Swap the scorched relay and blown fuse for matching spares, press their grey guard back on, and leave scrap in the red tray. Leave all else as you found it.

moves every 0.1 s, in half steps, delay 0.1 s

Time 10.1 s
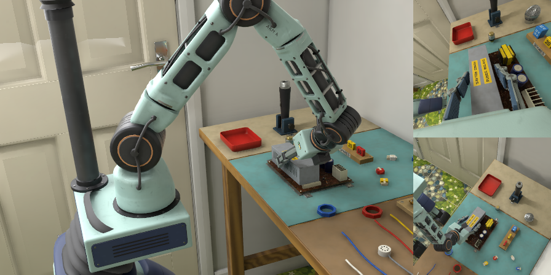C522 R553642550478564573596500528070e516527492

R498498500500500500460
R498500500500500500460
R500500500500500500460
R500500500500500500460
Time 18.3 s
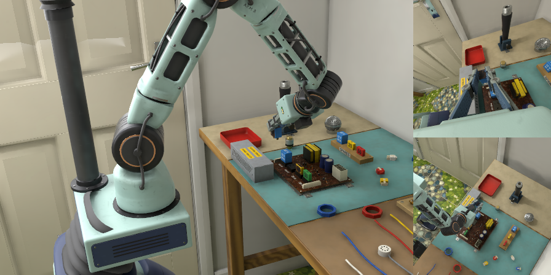C522 R539624576473559576595500532020e503518499

R448500585
R448500587
R448500587
R448500587
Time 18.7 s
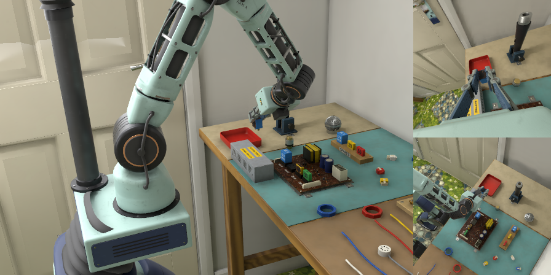C522 R529624593473559577595500533020e500518506

R453504576
R458512568
R473526546
R487540526
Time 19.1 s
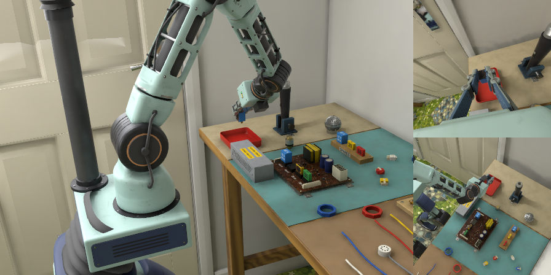C522 R519626610473559577595500533020e502520512

R493542511502500500500
R498536502
R502518498
R502506498
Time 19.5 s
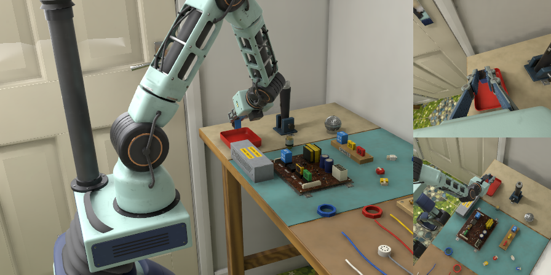C522 R518634612474558577595500532020e507524514

hold
R500500500
R500502500
R500514504
R503528508
